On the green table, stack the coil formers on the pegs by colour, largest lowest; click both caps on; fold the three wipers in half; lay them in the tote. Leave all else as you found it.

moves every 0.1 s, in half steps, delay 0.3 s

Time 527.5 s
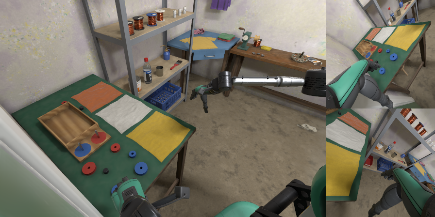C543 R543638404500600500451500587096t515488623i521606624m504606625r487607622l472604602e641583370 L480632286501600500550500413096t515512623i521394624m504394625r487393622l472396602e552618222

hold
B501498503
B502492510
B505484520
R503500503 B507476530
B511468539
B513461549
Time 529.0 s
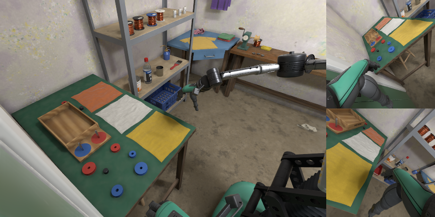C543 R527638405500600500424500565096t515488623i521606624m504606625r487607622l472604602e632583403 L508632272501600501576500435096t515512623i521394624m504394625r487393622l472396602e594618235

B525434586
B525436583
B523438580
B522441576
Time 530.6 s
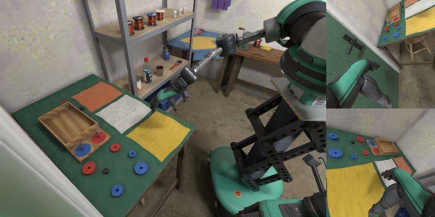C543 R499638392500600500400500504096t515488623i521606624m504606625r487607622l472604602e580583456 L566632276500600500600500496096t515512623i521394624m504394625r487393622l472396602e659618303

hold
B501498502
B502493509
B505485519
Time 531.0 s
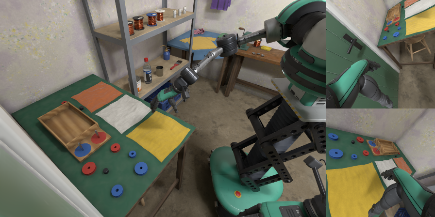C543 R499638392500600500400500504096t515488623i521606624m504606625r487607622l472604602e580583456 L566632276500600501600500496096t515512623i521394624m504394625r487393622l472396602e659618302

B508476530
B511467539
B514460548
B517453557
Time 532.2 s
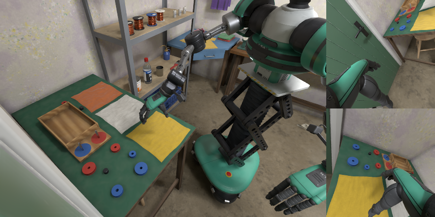C543 R488638377500600500406500465096t515488623i521606624m504606625r487607622l472604602e540583468 L594632296500600501594500535096t515512623i521394624m504394625r487393622l472396602e669618353

B526434583
B525437579
B524440575
B521445569
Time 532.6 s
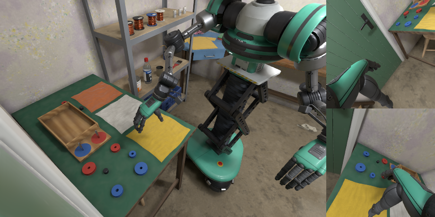C543 R483638367500600500417500444096t515488623i521606624m504606625r487607622l472604602e513583468 L606632314500600501582500557096t515512623i521394624m504394625r487393622l472396602e665618387

B518450561
B516457553
B513464545
B510472536
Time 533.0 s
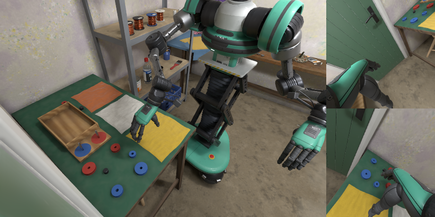C543 R482638357500600500431500428096t515488623i521606624m504606625r487607622l472604602e489583461 L613632331500600501569500572096t515512623i521394624m504394625r487393622l472396602e655618416

B507479525
B504488514
hold
hold
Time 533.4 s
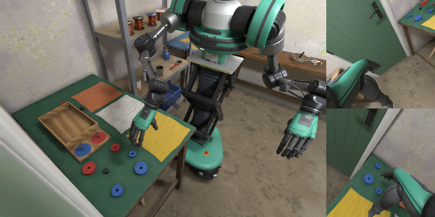C543 R482638352500600500440500420096t515488623i521606624m504606625r487607622l472604602e475583455 L615632342500600501560500580096t515512623i521394624m504394625r487393622l472396602e646618432

hold
hold
hold
hold
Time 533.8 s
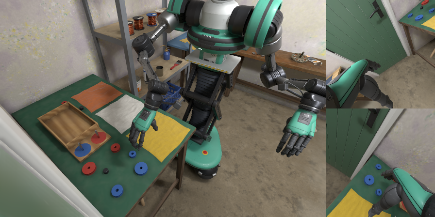C543 R482638351500600500441500419096t515488623i521606624m504606625r487607622l472604602e473583454 L616632343500600501559500581096t515512623i521394624m504394625r487393622l472396602e644618435

hold
hold
hold
hold
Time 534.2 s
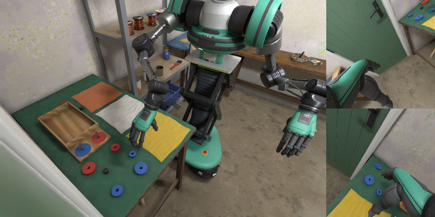C543 R482638351500600500441500419096t515488623i521606624m504606625r487607622l472604602e473583454 L615632343500600501559500581096t515512623i521394624m504394625r487393622l472396602e644618435

L500502500
R500498500e497504500 L499506502e504504501
Re496508499 L499510502e507508501
R500498500e493512499 L500514500e508512499
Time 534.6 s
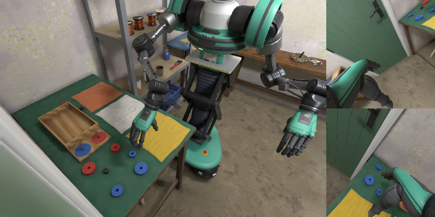C543 R482638351500600500441500419096t515488623i521606624m504606625r487607622l472604602e473583454 L616632343500600501559500581096t515512623i521394624m504394625r487393622l472396602e644618435

Re493512499 L501516498e506514499
Re491516498 L500522500e506518499
Re488518498 L500524500e506522499
Re488520498 L500528500e506526499
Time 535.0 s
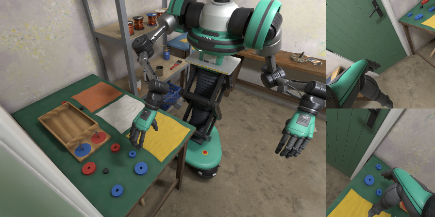C543 R482638351500600500441500419096t515488623i521606624m504606625r487607622l472604602e472585454 L616634343500600501559500581096t515512623i521394624m504394625r487393622l472396602e645619435

Re487522497 L500530500e503528500
R500496500e488526495 L499534502e503530500
Re487528494 L500536500e504534501
Re485528493 L500538500e504536498
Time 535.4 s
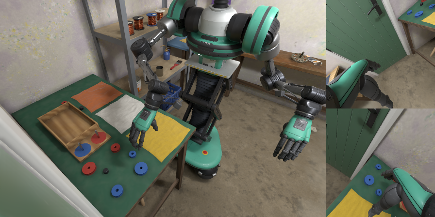C543 R482638351500600500441500419096t515488623i521606624m504606625r487607622l472604602e470588453 L616640343500600501559500581096t515512623i521394624m504394625r487393622l472396602e646623435

R500498500e485530493 L500540500e503538500
Re486532491 L500542500e503538500
Re485532490 L500544500e503538500
Re485532490 L500546500e502540501
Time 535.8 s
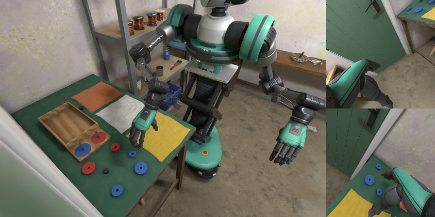C543 R482638351500600500441500419096t515488623i521606624m504606625r487607622l472604602e467594452 L616648343500600501559499581096t515512623i521394624m504394625r487393622l472396602e647630435

Re486532489 L500546500e502540501
R501496498e487532487 L500548500e500540503
Re487534487 L500550500501500498500e499540502
Re487532487 L500550500e499540502
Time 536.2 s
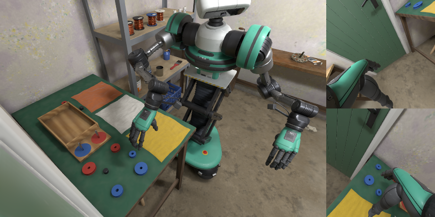C543 R482638351500600500441500419096t515488623i521606624m504606625r487607622l472604602e464600451 L616657343500600501558499581096t515512623i521394624m504394625r487393622l472396602e648638436

Re487532487 L500546500e500538503
Re486532486 L500544503e499538504
Re487534484 L500542503e500540503
Re487534481 L500542500e499542502
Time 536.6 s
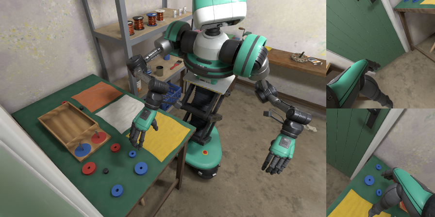C543 R482638351500600499441500419096t515488623i521606624m504606625r487607622l472604602e461607448 L616668343501600501558499581096t515512623i521394624m504394625r487393622l472396602e647646436

Re487536481 L500544500e500542500
Re488536480 L498542499e500542500
R500500500e489536478 L500540500e500542500
Re489534478 L500538500e498542499
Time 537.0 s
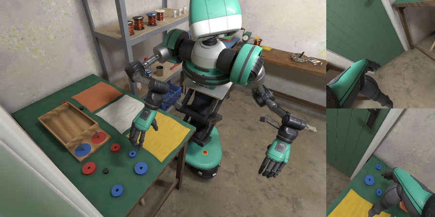C543 R482638351500600500441500419096t515488623i521606624m504606625r487607622l472604602e459614445 L616677343501600501558499581096t515512623i521394624m504394625r487393622l472396602e647655437

Re489534478 L500536500e498542499
Re491530480 L500534500e498536499
R500500500e492526481 L500530500e499530502
R500500500e494522485 L500526500e499524502
